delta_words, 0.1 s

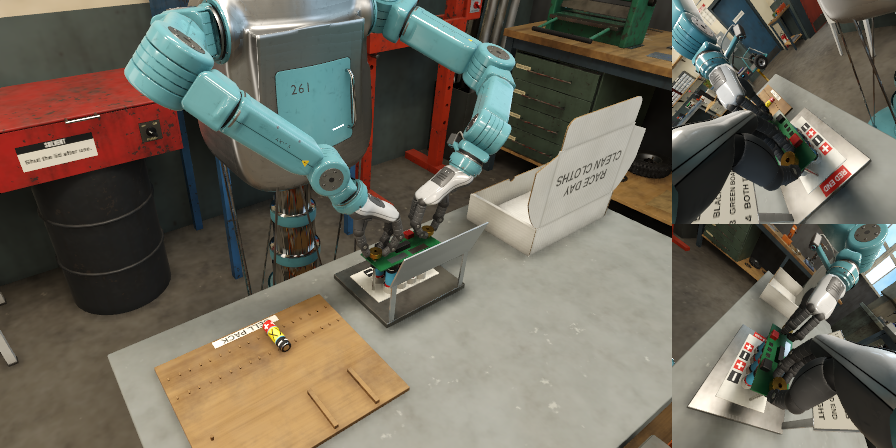R 78 578 778, -1 100 -1, 95 1 32, 17, tips 16 31 124, 24 62 125, 7 64 125. L 193 579 855, 0 100 0, 86 0 51, 17, tips 17 -31 124, 24 -64 125, 5 -63 125. Base. Camera 1557, 0 55 83, 100 0 0

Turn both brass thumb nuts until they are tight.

R near 1 cw 7 close 15t500519494i498494498m499490496 L up 1 cw 8 close 15t500482494i499509497m500508497 B500500500
